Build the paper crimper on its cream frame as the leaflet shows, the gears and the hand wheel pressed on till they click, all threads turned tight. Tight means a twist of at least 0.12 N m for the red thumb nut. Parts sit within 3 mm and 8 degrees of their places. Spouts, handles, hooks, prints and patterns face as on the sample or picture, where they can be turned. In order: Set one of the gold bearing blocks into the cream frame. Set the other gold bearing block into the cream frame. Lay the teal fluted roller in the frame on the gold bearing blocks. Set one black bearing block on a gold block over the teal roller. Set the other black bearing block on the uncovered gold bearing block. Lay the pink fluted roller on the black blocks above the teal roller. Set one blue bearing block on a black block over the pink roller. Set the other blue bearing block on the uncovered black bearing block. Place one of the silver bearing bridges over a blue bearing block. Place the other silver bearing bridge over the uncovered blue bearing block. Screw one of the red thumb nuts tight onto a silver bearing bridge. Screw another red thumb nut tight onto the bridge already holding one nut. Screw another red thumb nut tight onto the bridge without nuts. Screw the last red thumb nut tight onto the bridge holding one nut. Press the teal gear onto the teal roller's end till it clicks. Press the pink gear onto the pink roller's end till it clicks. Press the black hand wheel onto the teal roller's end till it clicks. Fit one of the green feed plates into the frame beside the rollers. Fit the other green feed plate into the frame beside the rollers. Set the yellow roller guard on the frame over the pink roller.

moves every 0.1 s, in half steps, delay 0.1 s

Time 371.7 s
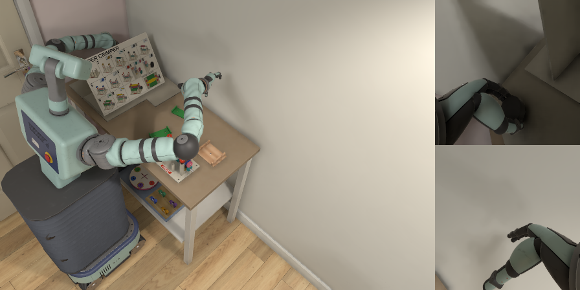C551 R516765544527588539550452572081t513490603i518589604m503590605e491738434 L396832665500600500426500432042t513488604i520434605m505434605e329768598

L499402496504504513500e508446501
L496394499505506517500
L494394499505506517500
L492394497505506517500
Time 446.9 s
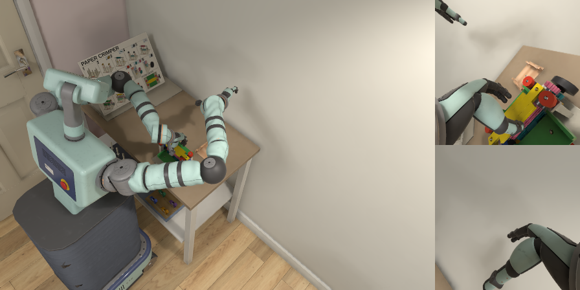C551 R534765522525588541546452575081t513490603i518589604m503590605e513738412 L481809490496600506431502428047t513491605i520431605m506431605e420752527

L429464510
L412468518
L407468523500500502500
L409466525
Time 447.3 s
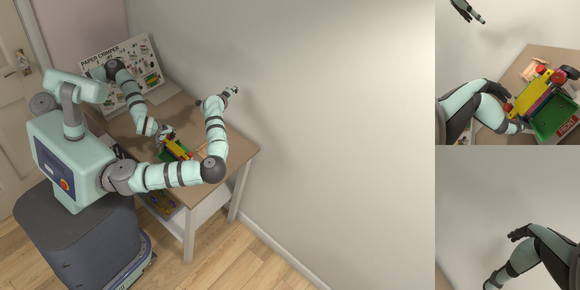C551 R533765522525588541546452575081t513490603i518589604m503590605e513738412 L464800494497600506431502428047t513491605i520431605m506431605e411740536

L411464525e448460542
L417464523
L428466518
L439470512
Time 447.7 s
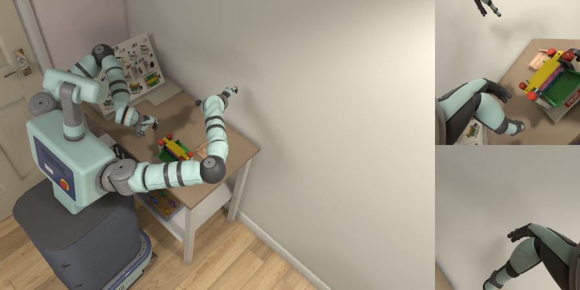C551 R534765522525588541546452575081t513490603i518589604m503590605e513738412 L448794499497600506430502428047t513491605i520431605m506431605e402732542

L453476504
L472486499
hold
hold
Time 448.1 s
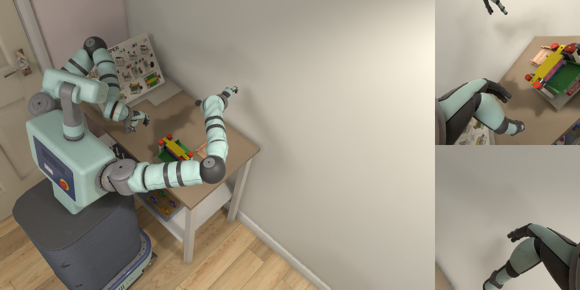C551 R534765522525588541546452575081t513490603i518589604m503590605e513738412 L440790499496600506431502428047t513491605i520431605m506431605e395725544

hold
hold
hold
hold
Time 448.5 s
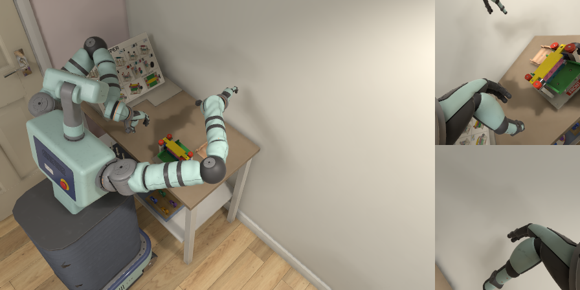C551 R534765522525588541546452575081t513490603i518589604m503590605e513738412 L440790499495600506431501428047t513491605i520431605m506431605e395725544

hold
hold
hold
hold
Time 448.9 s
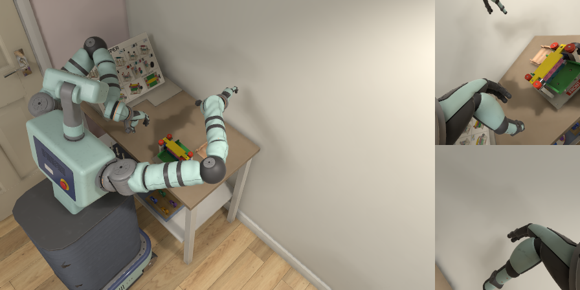C551 R534765522525588541546452575081t513490603i518589604m503590605e513738412 L440790499495600506431501428047t513491605i520431605m506431605e395725544

hold
hold
hold
hold
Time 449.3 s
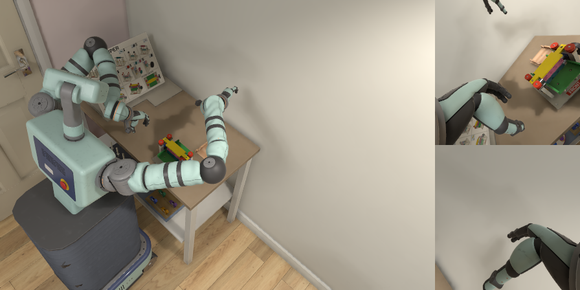C551 R534765522525588541546452575081t513490603i518589604m503590605e513738412 L440790499495600506431501428047t513491605i520431605m506431605e395725544

done
